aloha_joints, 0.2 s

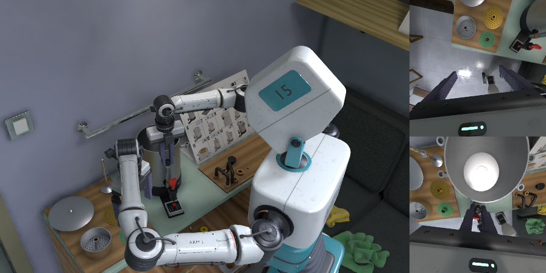R joints 95 10 -87 62 -87 96 -90, 556 -52 226, 0 0 -100, -61 -79 1, 20. L joints 104 46 -87 94 -79 102 -130, 478 240 291, 0 0 -100, 0 -100 0, 128. Torso joints 364. Base. Camera -160 923 1384, 37 -66 -65, -86 -51 1
[1.812, 0.802, -1.523, 1.644, -1.385, 1.777, -2.276, 1.00, 1.655, 0.171, -1.523, 1.076, -1.526, 1.670, -1.578, 0.16, 0.364, 0.000, 0.000, 0.000]

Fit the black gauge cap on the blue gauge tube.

[1.812, 0.803, -1.523, 1.644, -1.385, 1.776, -2.276, 1.00, 1.655, 0.171, -1.524, 1.076, -1.527, 1.671, -1.578, 0.25, 0.364, 0.000, 0.000, 0.000]
